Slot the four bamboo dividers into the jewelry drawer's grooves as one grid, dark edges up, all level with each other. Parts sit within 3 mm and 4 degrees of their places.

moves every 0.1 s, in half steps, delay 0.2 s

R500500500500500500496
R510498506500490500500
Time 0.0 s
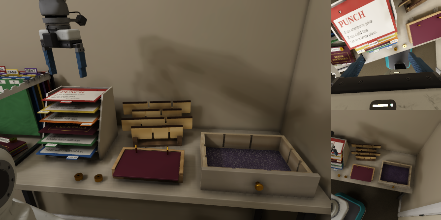C523 R426537415500600501592500461110e428450325

R527498512499474498484
R547500522498460496500
R560502531498450496481
R571508538501442497500
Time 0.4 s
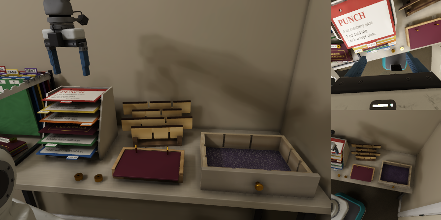C523 R431537417501600500597499477094e429451328

R579516543501436497479
R583526548502432495500
R586534553502432495479
R588540557503430496500
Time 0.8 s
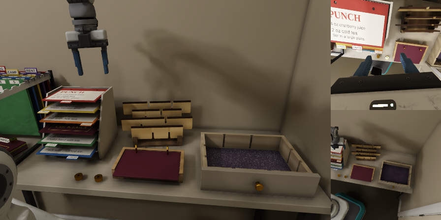C523 R448540426504600501597496523064e433453337

R589546558503428496479
R588550557503428496500
R585552556504430498485
R581552556505432497500
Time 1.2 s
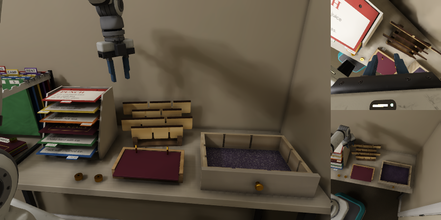C523 R469551439504600505569493572030e441459351

R575552553505432497500
R567548548505434497500
R560544542506440499500
R549536535504446500500
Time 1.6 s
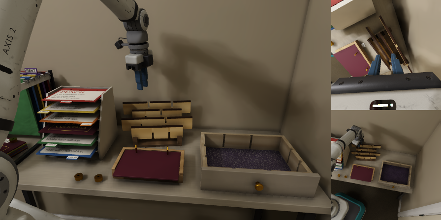C523 R485562450502600509527490596025e450467363

R536528528504454498500
R521518518504470498500
R508508507502486499500
hold
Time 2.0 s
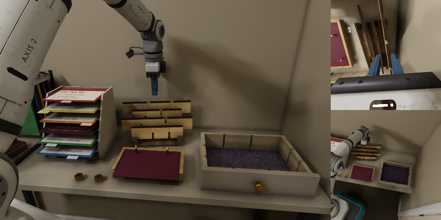C523 R491567455500599511500489599025e456474369

hold
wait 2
R501504497502502499500
R501512497
R501526497503500501500
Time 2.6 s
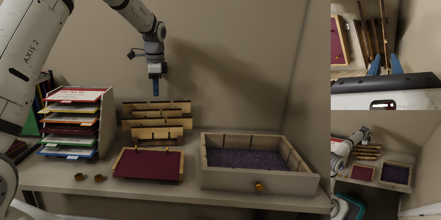C523 R491567455500599512498488599025e456474369

R500540500
R501546502
R500542504
R500530504
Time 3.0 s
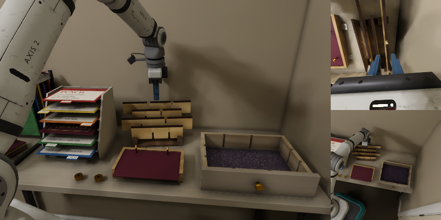C523 R492573455500599513499487599025e457476371

R499518503
hold
hold
hold
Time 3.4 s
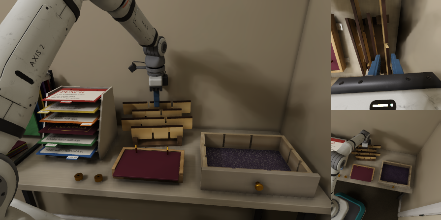C523 R492579455500599513499487599025e458478373

R500500500500500500475
R500500500
hold
hold
hold
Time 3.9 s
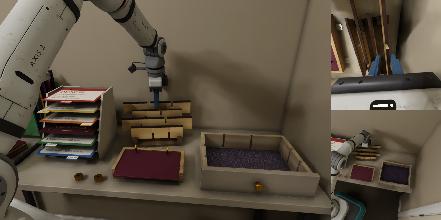C523 R492579456500599513499487599015e458478373

hold
hold
hold
R499488498
R499474498
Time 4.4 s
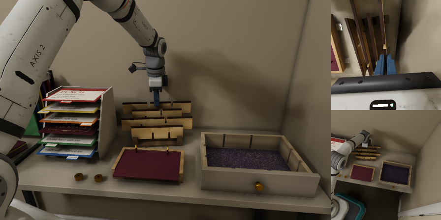C523 R492579455500599513499487599005e458478373

R504464500499508498500
R511460499497516499500
R519460497497528499500
R526462490497538499500
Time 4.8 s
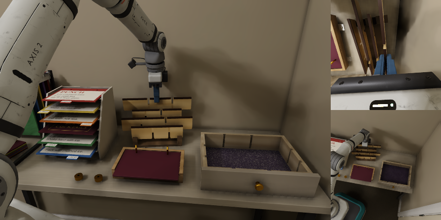C523 R492573455501599512504488599005e457476371

R532470480498544501500
R537476473498550501500
R542482463497556499500
R545486457497558499500
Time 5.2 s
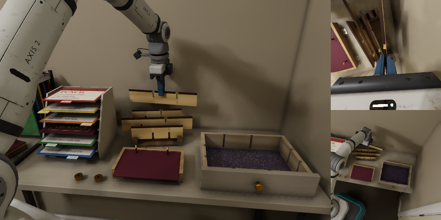C523 R500566450505599510540489591005e458474368

R547490449498560501500
R552494444498562501500
R552496442498564501500
R554498441498566501500
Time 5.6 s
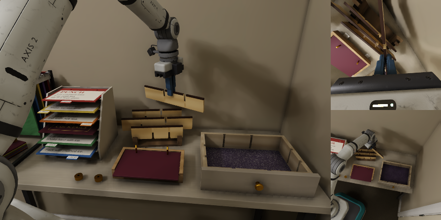C523 R509564441507600506572490569005e461471363

R558500439498566501500
R558500439498566501500
R556502440498564501500
R556502440498564501500
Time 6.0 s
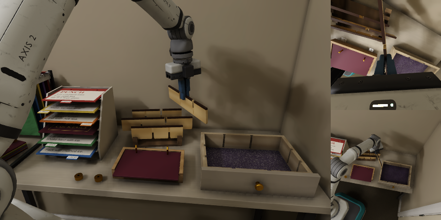C523 R521564428508600502596492527005e465470358

R559504440499566503500
R560506442501566502500
R558508443500564500500
R556508444498562501500
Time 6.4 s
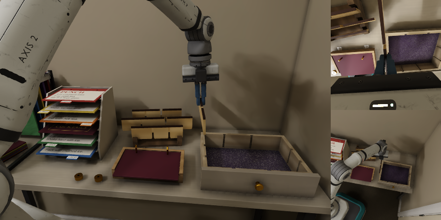C523 R534565415506600498598493479005e471470354

R557512446499562503500
R556516449501562502500
R553518451500562500500
R552520453500560500500
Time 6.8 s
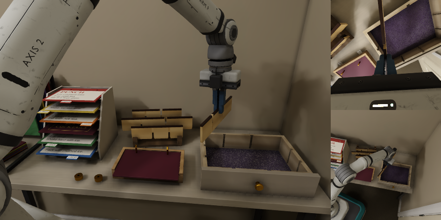C523 R546568404503600496578495438005e478472351

R549524457502556499500
R544526460503554501500
R537526464501552502500
R535526469500550500500
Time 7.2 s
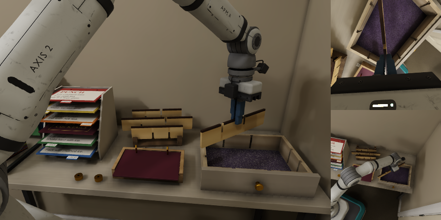C523 R556573394501600496545496411005e485476348

R531526474502546499500
R524526478502544499500
R520524482502540499500
R516520487502534499500
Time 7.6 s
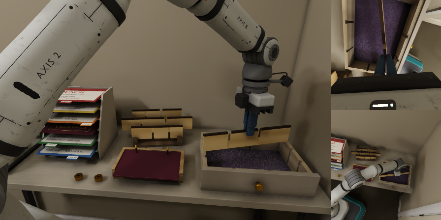C523 R562579388500600497511497401005e491480346

R509514491502528499500
R505512493502522499500
R503508496500514500500
hold
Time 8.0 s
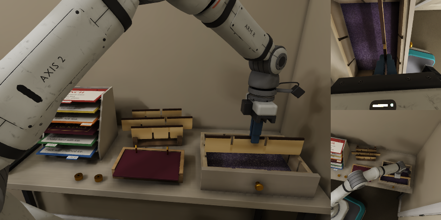C523 R565582386500600499490499401005e493481346

R500498500
hold
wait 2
R500500500502500499505
R502504499504500498500
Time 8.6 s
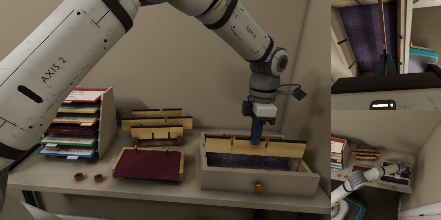C523 R565583386500600498487498401005e493482346

R502510499
R502514499502500499500
R500518500502498499500
R500520500
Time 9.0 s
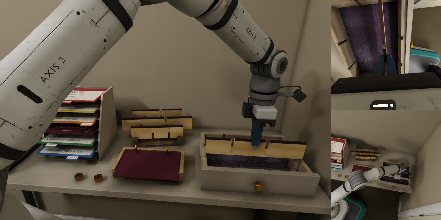C523 R565585386501600500487500401005e494482345

R500522500
R500524500
R498528501
R500532500
